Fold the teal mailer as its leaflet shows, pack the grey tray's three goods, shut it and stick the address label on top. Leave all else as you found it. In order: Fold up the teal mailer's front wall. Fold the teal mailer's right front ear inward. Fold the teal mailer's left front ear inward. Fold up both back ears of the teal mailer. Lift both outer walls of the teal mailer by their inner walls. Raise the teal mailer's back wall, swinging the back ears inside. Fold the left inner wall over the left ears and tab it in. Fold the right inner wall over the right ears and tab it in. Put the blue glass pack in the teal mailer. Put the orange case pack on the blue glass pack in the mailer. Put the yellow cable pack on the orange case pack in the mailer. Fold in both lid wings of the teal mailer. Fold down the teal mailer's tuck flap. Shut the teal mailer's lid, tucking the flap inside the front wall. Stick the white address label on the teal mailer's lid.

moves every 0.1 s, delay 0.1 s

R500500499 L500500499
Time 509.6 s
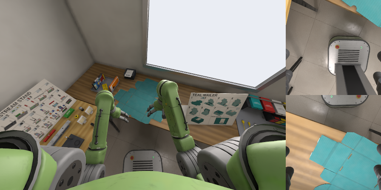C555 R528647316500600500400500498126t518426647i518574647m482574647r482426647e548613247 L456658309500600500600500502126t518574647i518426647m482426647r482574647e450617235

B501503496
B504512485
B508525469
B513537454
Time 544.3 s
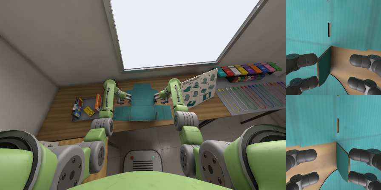C555 R539691363465594500406465498042t518471631i518528630m482528631r482471630e553617289 L461691362535594501406535498042t518529630i518471630m482471631r482529631e447629285

R541509471500500490500 L460509468499501510500
R540512471500500491500 L462511469499501509500
R539514471500500491500 L463514470500500509500
R532522476499500492500 L469523474500500508500
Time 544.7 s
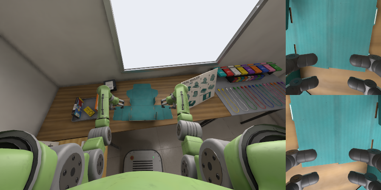C555 R556695352477597500403477498042t518471631i518528630m482528631r482471630e556621278 L444695350523597500403523498042t518529630i518471630m482471631r482529631e445634275

R524528482499500494500 L477529480499500506500
R513522490 L487522489
hold
hold
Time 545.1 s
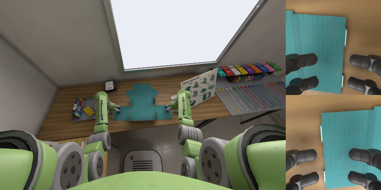C555 R565704346484599499401484498042t518471631i518528630m482528631r482471630e557625273 L436704344516599500401516498042t518529630i518471630m482471631r482529631e444638269

hold
R500499498 L500499498
hold
L500499498
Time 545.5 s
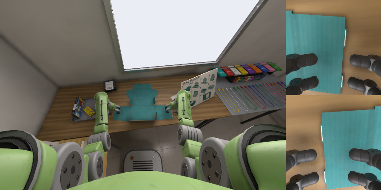C555 R565704346484599499401484498042t518471631i518528630m482528631r482471630e557625273 L436704343516599500401516498042t518529630i518471630m482471631r482529631e444638268

R500499499 L500499498
hold
hold
R498508499 L501508498
R497516499 L502516499
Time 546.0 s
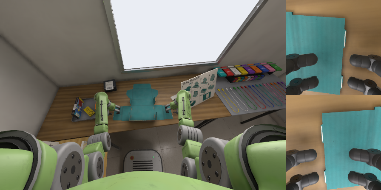C555 R565704345484599499401484498042t518471631i518528630m482528631r482471630e557625273 L436704343516599500401516498042t518529630i518471630m482471631r482529631e444638268

R495513499 L504513499
R494504500 L505503501501500500500
R493501499501500503500 L507501499501500497500t500500501
R493499498500500507500r500500501 L507499499500500494500
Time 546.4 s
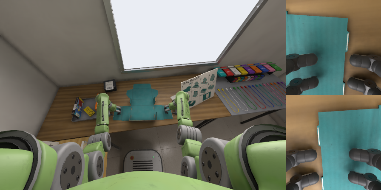C555 R564708346484599500401484498041t518471630i518528630m482528631r482471630e556626274 L437708343516599500401516498041t518528630i518471630m482471631r482529630e444638268

R494497498500500511500 L506497499500500489500
R495494499500500515500 L505494499500500485500
R496491499500500517500 L504490499501500483500
R497487499499500516500t500504499r500503499 L503487499501500484500
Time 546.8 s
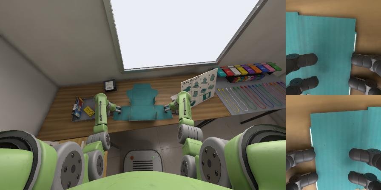C555 R562707346474597500403474498043t518469631i518528630m482528631r482470631e558625275 L439707343525597500403525498043t518530631i518471630m482471631r482530631e443638269

R495483499500500514500 L505483500501500486500t500495499r500496499
R492480498500500512500t500507498r500506498 L508479500500500488500t500493498r500495499
R487479497500500510500t500509498r500507498e501498500 L513478499500500490500t500492498r500493498
R482480497499500507500r500508498e498498498 L517480499500500492500t500491498r500492498e500498501
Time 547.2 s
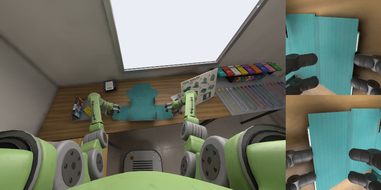C555 R561700346454589500411454498046t518466631i518528630m482528631r482467631e562622277 L440700343545589501411545498047t518534632i518471630m482471631r482533632e439636271

R478484497499500507500t500509499r500508499 L522484499500500493500t500491498r500492499
R478490497t500507500 L522489499t500492499
R493503497499500500500 L508502498499500501500t500495501r500497502
R510516498500500493500t500501502r500499503 L490515498499500507500t500499502r500500503
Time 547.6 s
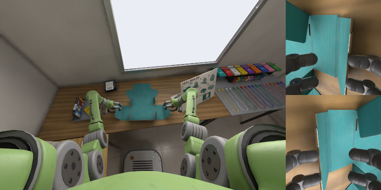C555 R555691347448586500414448498037t518476628i518528630m482528631r482476628e561621276 L446692344552586502414552498038t518525628i518471630m482471631r482525627e440635271

R518524498500500489500t500498503r500497504 L482524498499500511500t500501503r500503504
R517527498500500487500t500497504r500495504 L483527498500500512500t500503503r500504504
R512529498500500486500t500497503r500495503 L489528498500500513500t500503503r500504504
R507527498500500487500t500498502r500496502 L493526498500500513500r500504502
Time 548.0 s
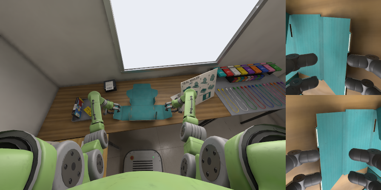C555 R561699346461592500408461498038t518474630i518528630m482528631r482474630e561623276 L440699344539592501408539498039t518526630i518471630m482471631r482525630e440636270

R503516499501500491500t500498501r500498500 L496515498500500509500t500502501r500502500
Rt500498499 Lt500501500r500501499
Rr500500499 Lt500501499
L500500499
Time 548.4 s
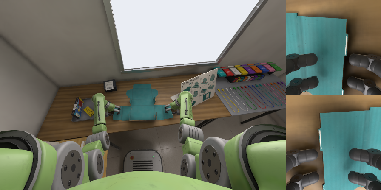C555 R563706345473596500404473498041t518472632i518528630m482528631r482471631e559626274 L437706343528596500404528498041t518528632i518471630m482471631r482528632e442638269

hold
hold
hold
hold
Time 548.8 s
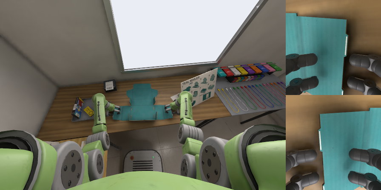C555 R563706346473596500404473498041t518471631i518528630m482528631r482471631e559626274 L438706343528596501404528498041t518528631i518471630m482471631r482529631e442638269

R500500499 L501499500
hold
L500500500
hold
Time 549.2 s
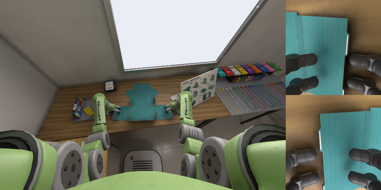C555 R563706346473596500404473498042t518471631i518528630m482528631r482471631e559626274 L438706343528596501404528498041t518528631i518471630m482471631r482529631e442638269

hold
R495502500500500496500 L504502499500500504500
R490504501500500493500 L509504500500500507500
R487503500 L513503500
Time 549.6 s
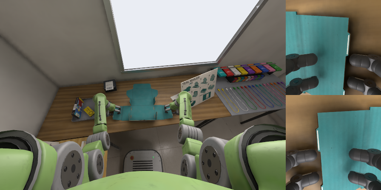C555 R562707346476597500403476498042t518471631i518528630m482528631r482471631e558626274 L439707343524597500403524498041t518528631i518471630m482471631r482529631e443638269

R486500499500500501500 L514500500500500500500
R487496498500500509500 L513496499500500492500
R488492498500500515500 L513492499500500485500
R486489499500500516500 L514489500501500484500
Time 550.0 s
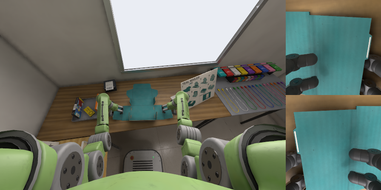C555 R557707346471596500404471498041t518471631i518528630m482528631r482471631e556627274 L444707343528596500404528498041t518528631i518471630m482471631r482528631e444638268

R482488499499500514500 L517488500501500486500
R480487499499500512500 L520487499500500488500
R480484499500500509500 L520485499500500490500
R482479498500500506500 L518479500500500494500
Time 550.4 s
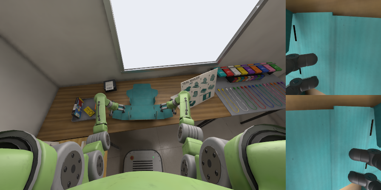C555 R550702346455589499411455498042t518471631i518528630m482528631r482471631e558625275 L451703343544590501410544498042t518529631i518471630m482471631r482529631e443637269

R484474498500500504500 L516474500500500497500r500499499
R482471499t500501500 L518470500r500499499
R478470498r500502499 L522470499
R474472498r500503499 L526472499
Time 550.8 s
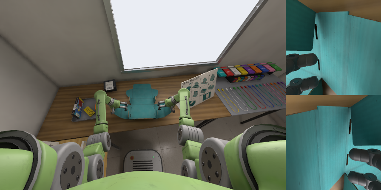C555 R542691346450587499413450498042t518470631i518528630m482528631r482469631e556622272 L459691344549587501413549498042t518529631i518471630m482471631r482530631e444636268

R471475498t500502499 L529475500500500499500t500499499r500498499
R468479499r500503500 L532479501r500497499
R466484498 L534484500r500498500
R464488498r500502500 L536488500r500498500
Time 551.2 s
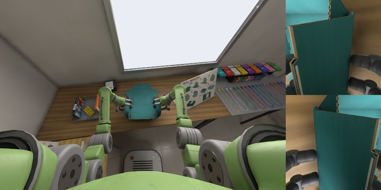C555 R529681346450587499413450498041t518471630i518528630m482528631r482471630e553619270 L471682344550587501413550498042t518529630i518471630m482471631r482529630e447634267

R466492498t500501500 L535491500t500499500
R478495499 L523495500r500499500
R494498499 L506498499
R518501499 L482501499
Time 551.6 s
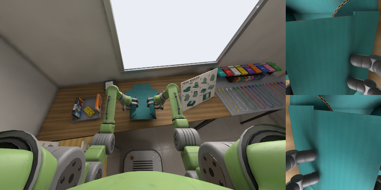C555 R518679345450587499413450498042t518471631i518528630m482528631r482472631e549618269 L482679344550587501413550498043t518530631i518471630m482471631r482528630e451634267

R538503500500500500500 L462503498t500497500
R547508500500500499500r500499500 L453507498500500501500
R548511501500500498500 L452511498500500502500t500499500r500501500
R547512500500500496500t500499500 L453512498500500504500
